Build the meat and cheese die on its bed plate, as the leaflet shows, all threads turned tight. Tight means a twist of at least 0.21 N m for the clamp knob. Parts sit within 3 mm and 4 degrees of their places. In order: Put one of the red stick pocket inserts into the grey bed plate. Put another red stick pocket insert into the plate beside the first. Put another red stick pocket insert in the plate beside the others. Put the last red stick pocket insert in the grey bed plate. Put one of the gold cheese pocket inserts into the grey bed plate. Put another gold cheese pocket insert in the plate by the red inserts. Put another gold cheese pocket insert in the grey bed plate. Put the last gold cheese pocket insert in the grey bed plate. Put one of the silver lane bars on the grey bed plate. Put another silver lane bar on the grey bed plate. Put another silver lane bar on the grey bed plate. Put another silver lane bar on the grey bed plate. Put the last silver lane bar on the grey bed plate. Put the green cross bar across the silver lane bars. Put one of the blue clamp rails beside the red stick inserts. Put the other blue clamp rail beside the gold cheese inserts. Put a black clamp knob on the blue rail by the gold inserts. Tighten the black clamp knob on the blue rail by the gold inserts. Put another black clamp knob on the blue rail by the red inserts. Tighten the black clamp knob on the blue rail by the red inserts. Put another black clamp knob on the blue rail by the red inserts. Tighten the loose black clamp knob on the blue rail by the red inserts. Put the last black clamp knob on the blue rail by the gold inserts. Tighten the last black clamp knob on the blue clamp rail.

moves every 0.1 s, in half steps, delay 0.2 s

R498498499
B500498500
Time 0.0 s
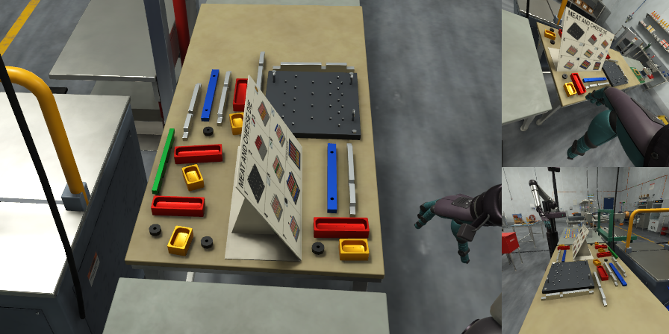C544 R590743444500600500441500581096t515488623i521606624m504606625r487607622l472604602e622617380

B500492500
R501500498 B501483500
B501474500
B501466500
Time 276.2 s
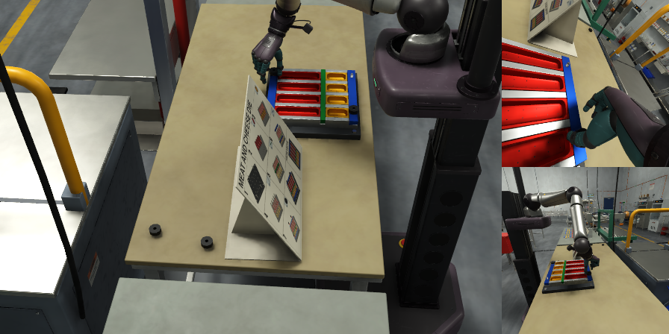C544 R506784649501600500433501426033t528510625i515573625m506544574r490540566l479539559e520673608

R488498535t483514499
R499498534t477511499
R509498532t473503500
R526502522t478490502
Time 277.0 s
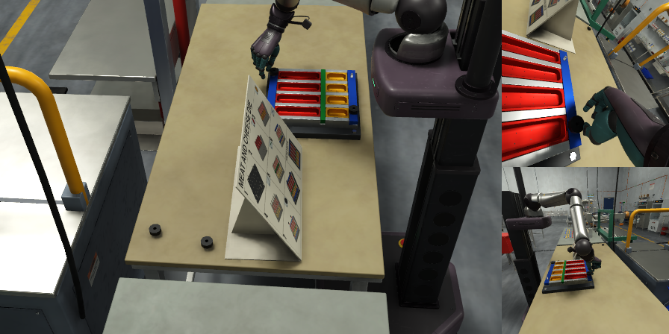C544 R506784655500600501434500425010t502533621i515573625m506544574r490540566l479539559e523675612

R502500464t510493502
R487500467t514499502
R477500472t517505502
R469500481t516512501
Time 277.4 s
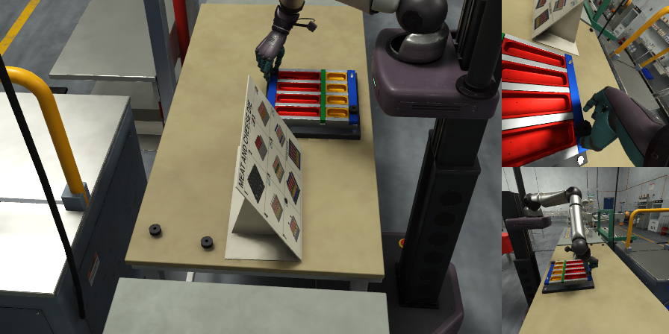C544 R509784651500600501434501425034t501509623i515573625m506544574r490540566l479539559e522673610

R464500490t513519500
R458500487t507525499
R455500479t500528499
R484500470t494531498
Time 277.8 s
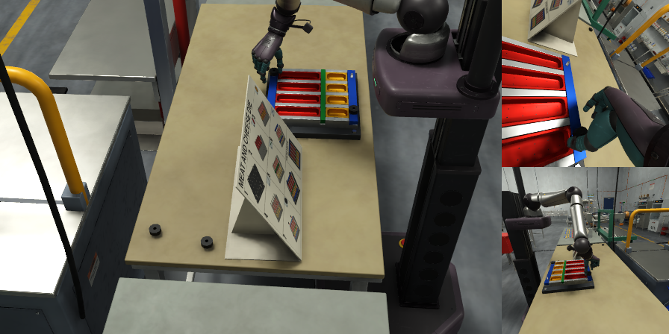C544 R506784649501600501433501425042t524502624i515573625m506544574r490540566l479539559e520673608

R522498472t486528498
R565500499t490507499
R574496531t494493501
R545496558t497488502
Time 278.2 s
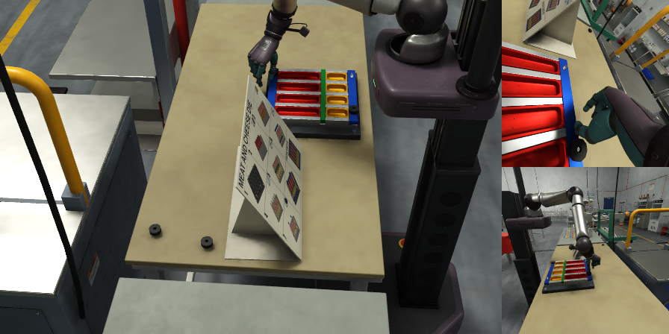C544 R505785645500600501434501425010t520533622i515573625m506544574r490540566l479539559e519672605

R507498570
R485498553t499495501
R488500529
hold
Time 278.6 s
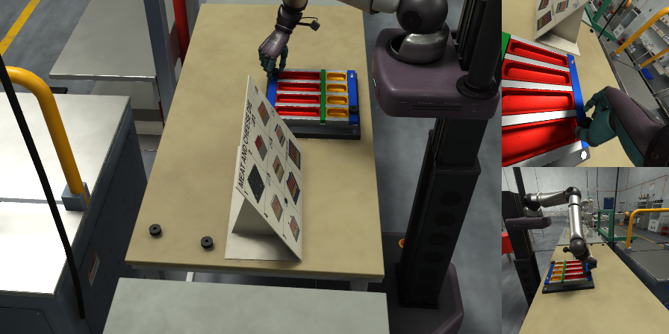C544 R511784654500600500434500425021t516522624i515573625m506544574r490540566l479539559e523674611

hold
hold
R503496497
R501492496
hold
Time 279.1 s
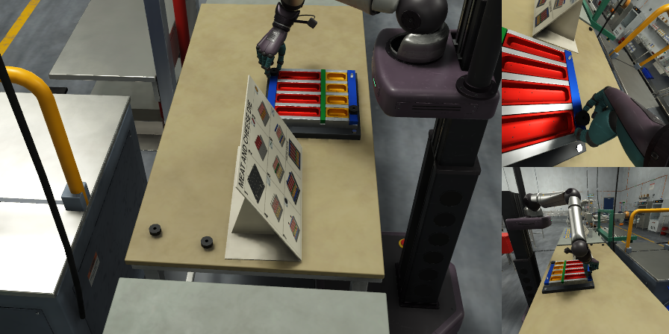C544 R510785657500600500434500425022t515521625i515573625m506544574r490540566l479539559e524676614

hold
hold
hold
Rt500506500i500495500
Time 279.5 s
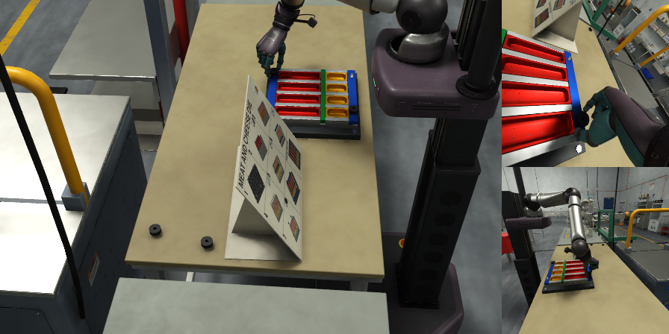C544 R510784656500600500434500425022t515521625i515573625m506544574r490540566l479539559e524675613

hold
Rt500506500i500495500
R503498497t500501500i500495500
Rt501508498i501492498
Rt502522493i503479493m500500497r500500497l500501498
Rt504534486i505469486l501500497
Rt505536485i506467485m500500497r500500497l501500497
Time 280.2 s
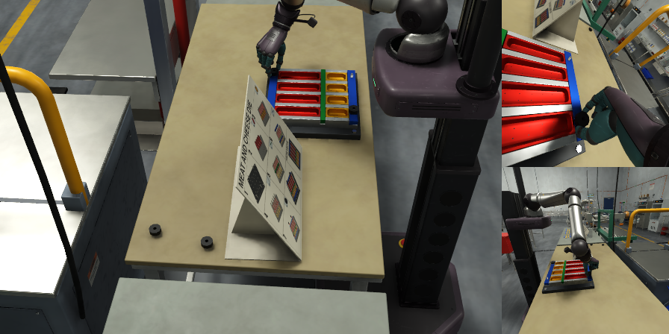C544 R510784656500600500434500425016t515525625i515568626m506544574r490540566l479539559e524675613

R501498498500510500500t505536485i505467485m500500497r500500497l501500497
R501498498500528500500t505532487i505470487m500500497r500500497
R501498498500552500500t505535485i506467485m500500497r500500497l500500498
R501498498500574500500m500500497r500500497l500500498
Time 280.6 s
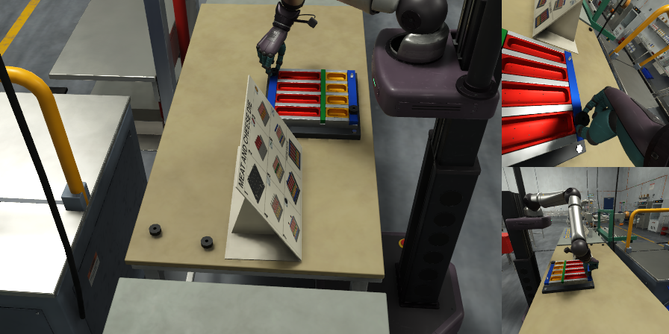C544 R510784656500600500433500426013t514527624i515566625m507544570r490540562l479539556e524675613

R501498498500590500500t503529489i505473490m500500497l500500498
R501498498502598501500t503522493i503480493m500500497r500501497l500501498
R503496497502602501500t503518495i500483495m500500497l500501498
R501498496502602501500t506522493i500479493
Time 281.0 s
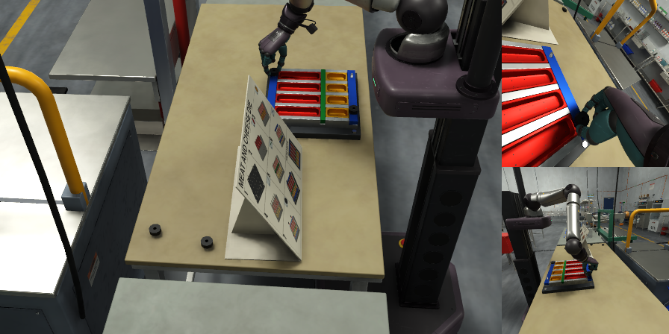C544 R510784656500600500411500455013t514527624i517567625m507544566r490540559l479539553e524669612

R503498497499602502500t508527491i501476491m500501498r500501499l500501499e487460467
R503498497500602500500t510531489i503474490
R501498498500602500500t511534487i504471488r499502499l500501500
R500498497500602500500t512537484i506469486l500501500
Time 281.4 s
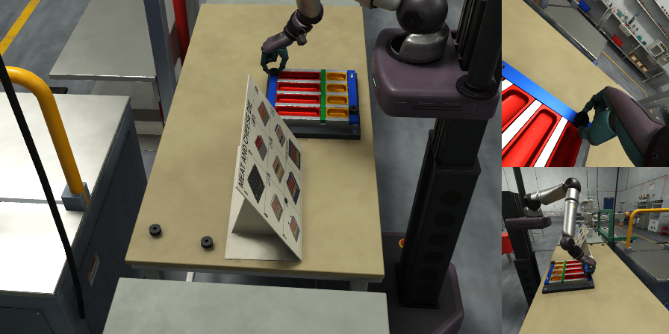C544 R510784656500600500401500514013t510527624i516566625m507544563r490541557l478541551e522661608

R501496496500590500500t514537484
R501498496500568500500t515536484
R503496497501550498500t519536485
R503496500501538498500
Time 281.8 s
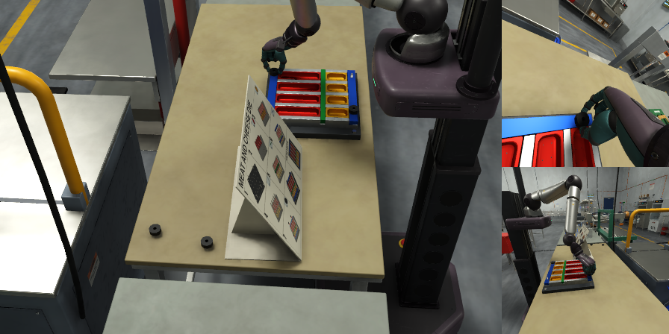C544 R510784656499600500425500566011t506528623i518564625m507545563r490543556l478542551e519656600

R501496498501536498500t521535485
R503498500500534500500
R504498498500536500500t522536484
R503498500500536500500
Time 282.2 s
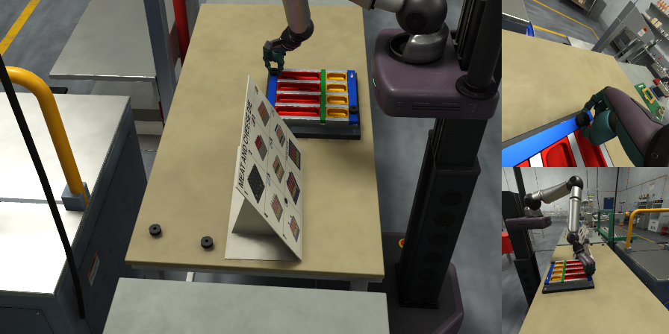C544 R510784656500600500444500583011t505529623i518565625m507545563r490543556l478542551e516656594

R503498500501536498500t523536484
R501498498500490500500
hold
hold
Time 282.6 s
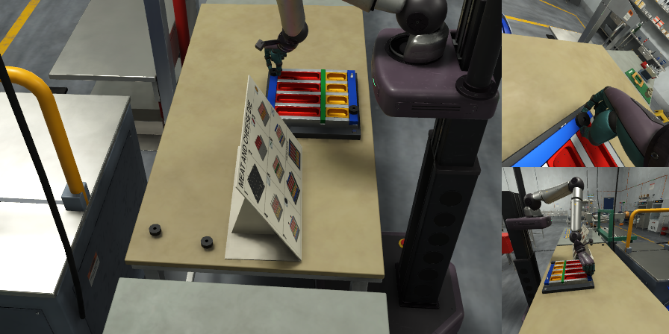C544 R510784656499600500462500593010t506529623i518565625m507545563r490543556l478542551e514656589

Rt521536483
hold
Rt513521494i501481494
Rt500502500i500498500
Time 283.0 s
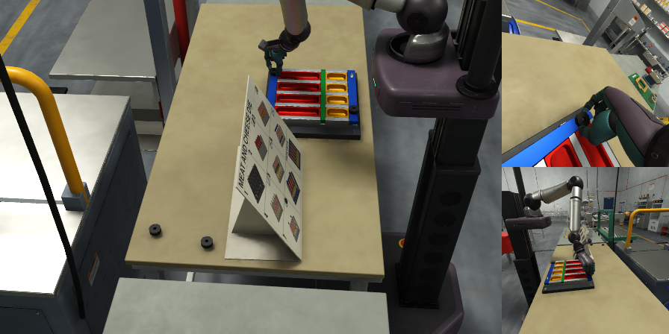C544 R510784656499600499454500589011t510529624i517565625m507545563r490543556l478542551e515655592

Rt499498500i500501500
Rt500496500i501503500
Rt502491500i500507500m500499502r500499502l500499501
Rt504491500i498509500m500499506r500498504l501498503
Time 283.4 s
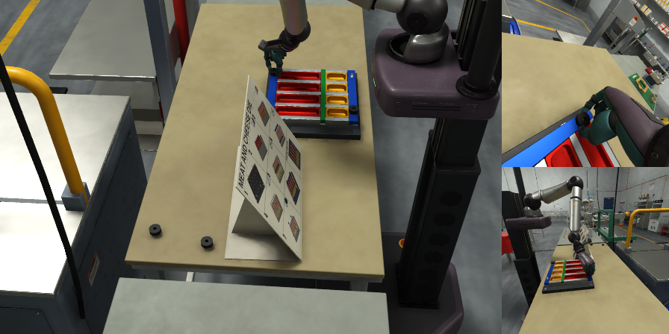C544 R510784656499600499453500589014t509527624i517567625m507545563r490543556l478542551e515655592

Rt504495500i497506500r500499503l501498506
Rt504500500i498500500m500500506r500499506l500500504
R501488498m500500506l500500503
R501468498500502503500r500499505l500500502
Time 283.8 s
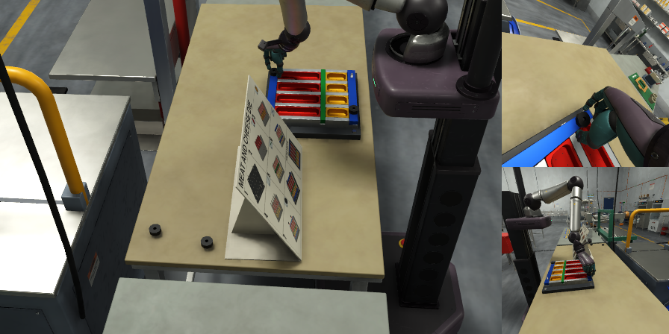C544 R510784656499600500454500589026t512518624i516576625m507544567r490541559l478540554e515655592

R489448485500498506500m500500503r500500502
R468440458501490508500r500500502l500500502e503446460
R442442430501480508500l501500501
R423454408500470506500
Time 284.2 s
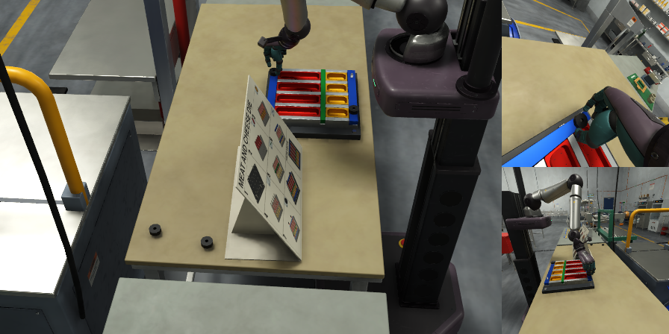C544 R510780656498600500454499589024t515520624i515574625m507543573r490540565l478540558e516652591

R414466401499462502500l501499501
R411476398498456499500
R411480398500454497500
R410484397501452496500
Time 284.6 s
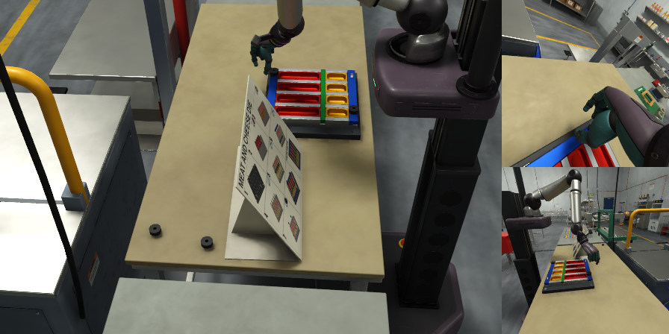C544 R498771642494600499441497581024t515520624i515574625m507543574r490540566l479540559e516643581

R408486395501452496500
R408486395500452494500e505482464
R410486397500452494500e505484473
R410486397501452496500e506484481
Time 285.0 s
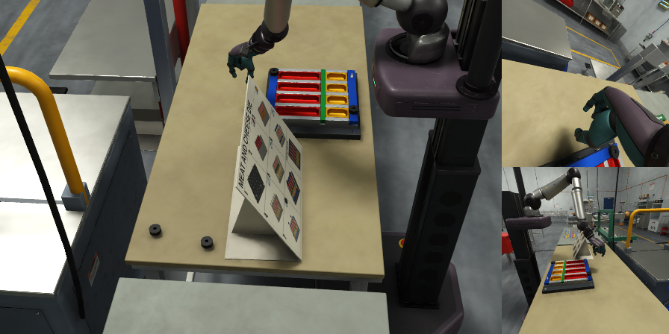C544 R482769625497600499421499562024t515520624i515574625m507543574r490540566l479539560e516639573

R413486396501452496500e507486492
R414486395501452496500e506490505
R417486395503452497500e507492517
R420486395503452497500e506496529
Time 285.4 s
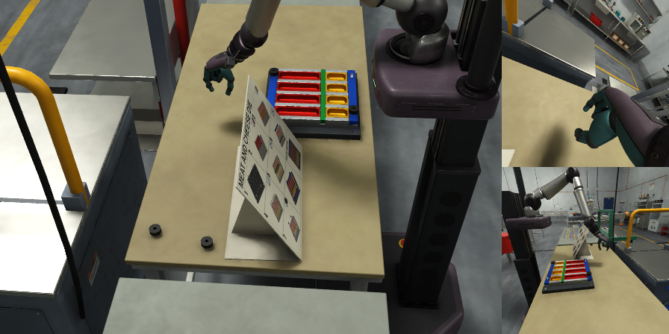C544 R467767607501600499407502537024t515520624i515574625m507543574r490540566l479539560e517636569

R427488393503452497500e504502538
R435488387504452498500e503508542
R442490382506452500500e502516547
R448490377507452501500e496526553
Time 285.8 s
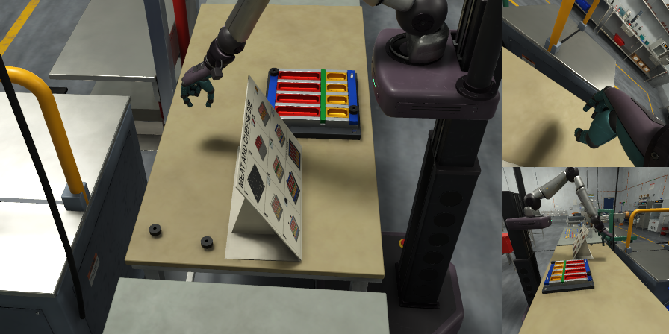C544 R452765588504600501400504509024t515520624i515574625m507543574r490540566l479539560e518635572

R452492375506452502500
R458492375505452504500
R462492373505452504500
R465494370505452504500
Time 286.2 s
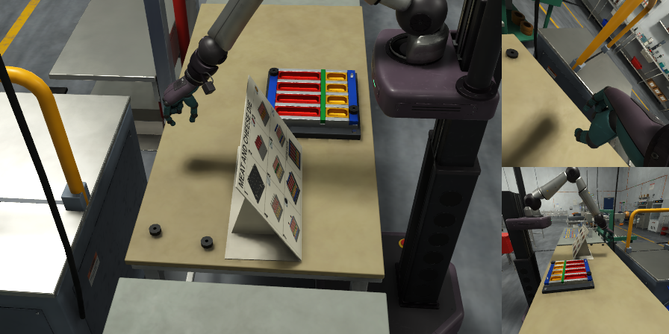C544 R443763568503600507402505481024t515520624i515574625m507543574r490540566l479539560e518638580

R468500367503452505500
R469510366503454505500
R472522369502456507500
R475534371500458506500e468610479
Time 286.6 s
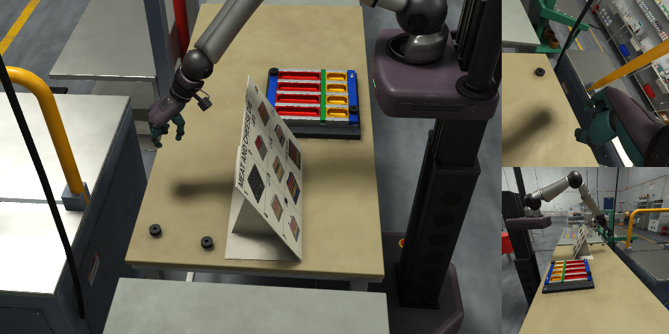C544 R436763546499599510411504454024t515520624i515574625m507543574r490540566l479539560e516649587

R479548375499460504500e470622471
R483560381497464503500e475632462
R486572389497468503500
R491578399497472500500
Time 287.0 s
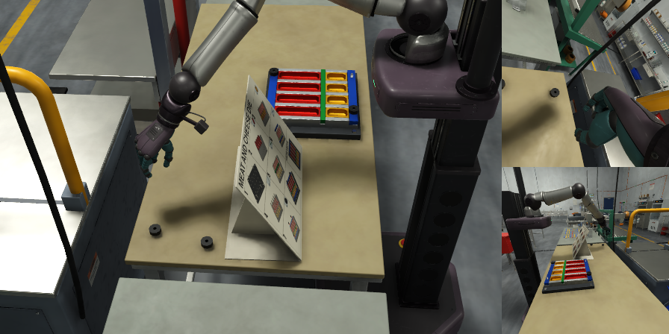C544 R430768524494599510426502433024t515520624i515574625m507543574r490540566l479539560e510666584

R493576417497478500500
R498562439497484500500
R501542463497490500500
R502520483
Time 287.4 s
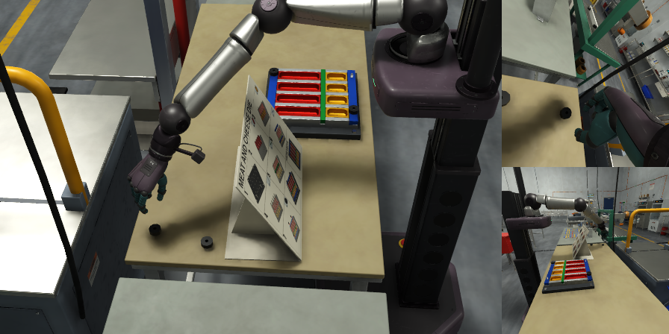C544 R428781505492599508438501421024t515520624i515574625m507543574r490540566l479539560e508687574

hold
hold
hold
hold
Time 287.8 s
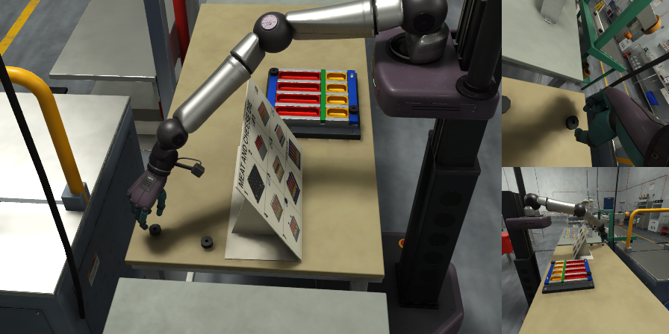C544 R427786500492599506442501419024t515520624i515574625m507543574r490540566l479539560e508695569

hold
R505498504
hold
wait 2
R503510503
